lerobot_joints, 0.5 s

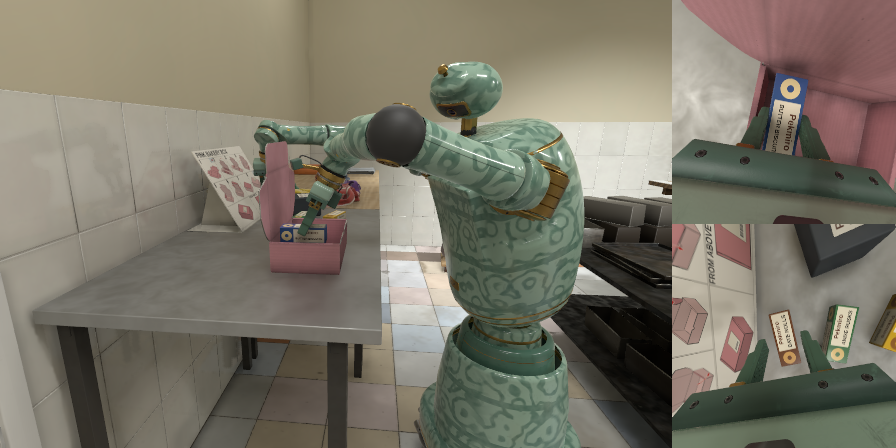R joints 128 35 -110 55 -130 119 64, 678 -406 920, 1 -31 -95, -100 -3 1, 46. L joints 129 21 -100 109 -126 90 53, 564 29 902, 44 -7 -90, -17 -98 0, 41. Torso joints 147. Base. Camera 561 905 1131, -8 -97 -25, -100 8 0
{"right_j1.pos": 128.0, "right_j2.pos": 35.4, "right_j3.pos": -110.5, "right_j4.pos": 55.4, "right_j5.pos": -130.1, "right_j6.pos": 119.0, "right_j7.pos": 63.8, "right_grip.pos": 42, "left_j1.pos": 129.4, "left_j2.pos": 21.1, "left_j3.pos": -100.4, "left_j4.pos": 109.3, "left_j5.pos": -125.9, "left_j6.pos": 90.5, "left_j7.pos": 53.5, "left_grip.pos": 37, "t1.pos": 146.8, "forward.pos": 0.0, "left.pos": 0.0, "turn_left.pos": 0.0}

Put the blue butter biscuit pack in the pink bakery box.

{"right_j1.pos": 128.0, "right_j2.pos": 35.5, "right_j3.pos": -110.5, "right_j4.pos": 55.4, "right_j5.pos": -130.1, "right_j6.pos": 119.0, "right_j7.pos": 63.8, "right_grip.pos": 42, "left_j1.pos": 123.3, "left_j2.pos": 20.5, "left_j3.pos": -104.0, "left_j4.pos": 110.7, "left_j5.pos": -132.6, "left_j6.pos": 87.1, "left_j7.pos": 58.9, "left_grip.pos": 32, "t1.pos": 146.7, "forward.pos": 0.0, "left.pos": -0.1, "turn_left.pos": 0.0}
